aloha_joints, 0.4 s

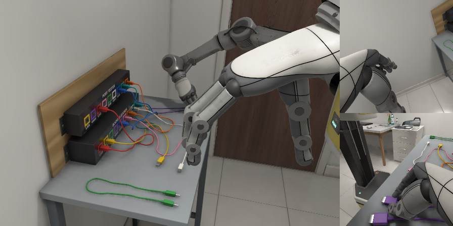R joints 72 72 -115 56 -28 96 78, 484 -480 16, -57 -3 -82, -5 100 -1, 5, tips 16 34 134, 17 63 135, 7 47 76, -11 44 68. L joints 100 109 -66 109 -77 82 -154, 462 402 397, 0 0 -100, -100 0 0, 104, tips 9 10 133, 25 -112 135, 6 -113 135, -11 -113 131. Torso joints 674. Base. Camera 535 696 585, 6 -89 -46, -100 -8 4
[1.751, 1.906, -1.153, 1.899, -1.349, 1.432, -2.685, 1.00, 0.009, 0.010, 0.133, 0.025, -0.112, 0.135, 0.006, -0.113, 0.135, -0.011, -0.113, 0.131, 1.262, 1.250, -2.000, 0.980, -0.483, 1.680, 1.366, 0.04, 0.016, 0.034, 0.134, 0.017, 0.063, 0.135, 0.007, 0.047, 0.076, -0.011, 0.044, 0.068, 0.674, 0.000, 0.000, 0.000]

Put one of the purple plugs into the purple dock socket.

[1.751, 1.907, -1.153, 1.900, -1.349, 1.432, -2.685, 1.00, 0.009, 0.010, 0.133, 0.025, -0.112, 0.135, 0.006, -0.113, 0.135, -0.011, -0.113, 0.131, 1.293, 1.246, -1.993, 0.954, -0.482, 1.725, 1.384, 0.00, 0.017, 0.050, 0.130, 0.019, 0.049, 0.130, 0.007, 0.047, 0.072, -0.011, 0.045, 0.063, 0.674, 0.000, 0.000, 0.000]
